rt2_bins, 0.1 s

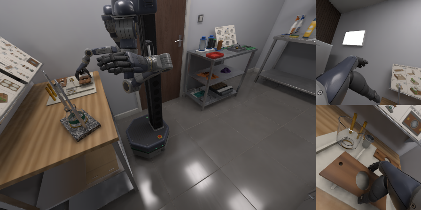R 436 -332 899, 0 8 -100, 100 4 0, 90, tips 15 -5 125, 24 100 126, 6 100 126, -10 41 57, -21 40 52. L 240 475 1221, 92 -28 -26, -38 -63 -68, 96, tips 15 12 123, 21 -106 124, 4 -106 125, -13 -107 122, -28 -104 102. Base. Camera 272 955 1385, -32 -71 -62, -89 45 -5

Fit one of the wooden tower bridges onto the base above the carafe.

0 128 130 132 128 128 128 55 128 128 128 128 128 128 128 128 128 128 128 128 128 128 128 128 128 128 128 128 128 0 128 128 128 128 128 128 128 128 128 128 128 128 128 128 128 128 128 128
